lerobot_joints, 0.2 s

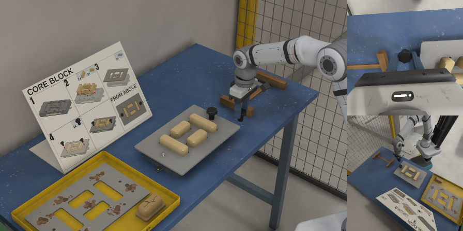R joints -20 29 90 0 61 -14, 595 191 70, 0 0 -100, -56 83 0, 37. Torso joints 357. Base. Camera -713 848 1124, 77 -24 -59, -30 -95 -1
{"j1.pos": -19.6, "j2.pos": 28.7, "j3.pos": 90.3, "j4.pos": 0.1, "j5.pos": 60.8, "j6.pos": -14.4, "grip.pos": 33, "t1.pos": 357.0, "forward.pos": 0.0, "left.pos": 0.0, "turn_left.pos": 0.0}

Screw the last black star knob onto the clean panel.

{"j1.pos": -20.1, "j2.pos": 26.4, "j3.pos": 86.7, "j4.pos": 0.1, "j5.pos": 66.7, "j6.pos": -28.9, "grip.pos": 24, "t1.pos": 357.0, "forward.pos": -0.2, "left.pos": 0.0, "turn_left.pos": 0.0}
